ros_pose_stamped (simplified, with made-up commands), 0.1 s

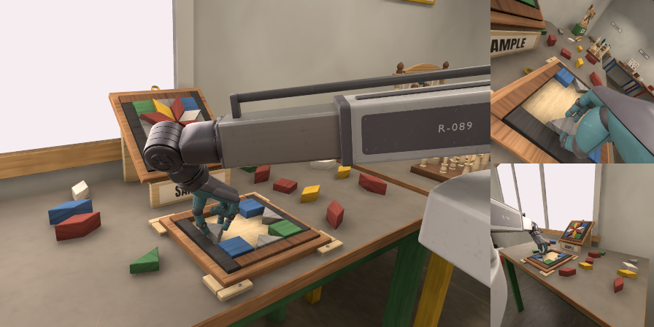R 420 441 889, 2 -2 -100, 23 -97 2, 27, tips 15 25 122, 24 66 123, 6 66 123, -8 28 64, -17 31 56. Base. Camera -231 677 1281, 85 -39 -34, -40 -91 5
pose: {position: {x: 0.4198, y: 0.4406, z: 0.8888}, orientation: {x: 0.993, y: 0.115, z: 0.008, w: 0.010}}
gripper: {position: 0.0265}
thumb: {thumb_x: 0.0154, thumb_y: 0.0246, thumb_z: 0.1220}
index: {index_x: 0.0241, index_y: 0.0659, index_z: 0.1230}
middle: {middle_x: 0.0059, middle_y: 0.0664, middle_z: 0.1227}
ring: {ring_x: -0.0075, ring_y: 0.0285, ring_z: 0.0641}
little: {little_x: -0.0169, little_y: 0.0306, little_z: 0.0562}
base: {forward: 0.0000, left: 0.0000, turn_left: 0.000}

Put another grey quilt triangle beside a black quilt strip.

pose: {position: {x: 0.4203, y: 0.4398, z: 0.8845}, orientation: {x: 0.993, y: 0.115, z: 0.009, w: 0.009}}
gripper: {position: 0.0111}
thumb: {thumb_x: 0.0163, thumb_y: 0.0355, thumb_z: 0.1191}
index: {index_x: 0.0231, index_y: 0.0602, index_z: 0.1220}
middle: {middle_x: 0.0060, middle_y: 0.0609, middle_z: 0.1209}
ring: {ring_x: -0.0078, ring_y: 0.0290, ring_z: 0.0637}
little: {little_x: -0.0163, little_y: 0.0308, little_z: 0.0573}
base: {forward: 0.0001, left: 0.0000, turn_left: 0.000}
